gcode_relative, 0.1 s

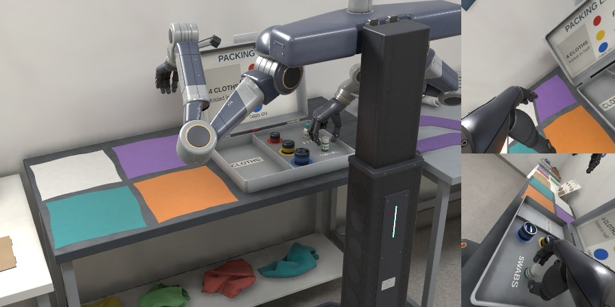R 260 -67 69, 0 0 -100, 26 97 0, 36, tips 15 21 124, 24 72 126, 6 72 125, -10 40 66, -21 39 59. L 329 400 293, 0 0 -100, -100 0 0, 96, tips 15 12 123, 21 -106 124, 4 -106 125, -13 -107 122, -28 -104 102. Base. Camera -1224 949 924, 81 -37 -45, -43 -90 -3

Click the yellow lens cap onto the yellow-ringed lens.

T1 G91 G1 X0.1 Y-0.3 Z12.1 A0.0 B0.0 C0.0 S38.2
T1 M100 (thumb) 0.0 -1.0 0.0
T1 M100 (index) 0.0 1.0 0.0
T1 M100 (middle) 0.0 1.3 0.0
